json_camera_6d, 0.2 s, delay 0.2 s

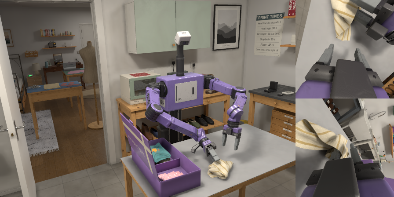R 400 361 1326, 32 61 -73, -24 -69 -68, 34. L 500 289 1397, -11 99 13, -68 -17 71, 69. Base. Camera 786, -5 -96 -27
{"right": {"position": [0.400, 0.361, 1.326], "rotation": [0.916, -0.393, 0.082, -0.236, -0.692, -0.682], "gripper": 0.034}, "left": {"position": [0.500, 0.289, 1.397], "rotation": [-0.721, 0.013, -0.693, -0.685, -0.166, 0.709], "gripper": 0.069}, "base": [0.000, 0.000, 0.000]}

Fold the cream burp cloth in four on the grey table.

{"right": {"position": [0.396, 0.359, 1.322], "rotation": [0.915, -0.395, 0.081, -0.238, -0.691, -0.683], "gripper": 0.034}, "left": {"position": [0.500, 0.289, 1.397], "rotation": [-0.721, 0.013, -0.693, -0.685, -0.166, 0.710], "gripper": 0.069}, "base": [0.000, 0.000, 0.000]}
